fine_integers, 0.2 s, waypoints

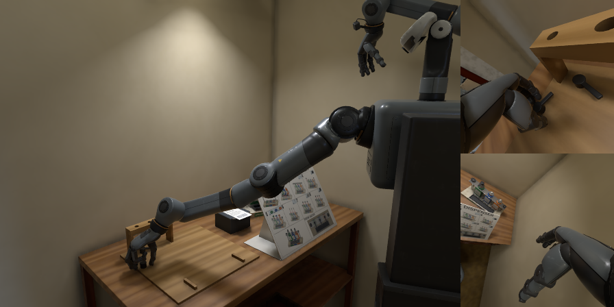R 387 114 691, -7 -39 -92, 89 39 -23, 96, tips 17 -13 122, 29 106 123, 6 107 125, -18 107 121. L -94 859 26, -1 -1 -100, 58 -81 1, 37, tips 16 -20 124, 26 -73 124, 6 -74 125, -13 -40 67. Base. Camera -967 268 653, 93 29 -23, 29 -96 -1
38690,11429,69077,15556,24877,-5598,9600,1684,-1275,12192,2906,10602,12347,560,10705,12460,-1797,10684,12107,-9422,85890,2617,29821,9557,-146,3684,1637,-2020,12375,2595,-7340,12437,560,-7369,12459,-1311,-4027,6669,0,0,0

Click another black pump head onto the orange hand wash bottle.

38681,11745,69062,15547,24860,-5629,9600,1682,-1267,12195,2905,10594,12351,560,10697,12462,-1797,10676,12109,-9456,85817,2096,29764,9570,-178,3699,1660,-1991,12387,2579,-7372,12451,560,-7373,12455,-1332,-4032,6617,3,2,0
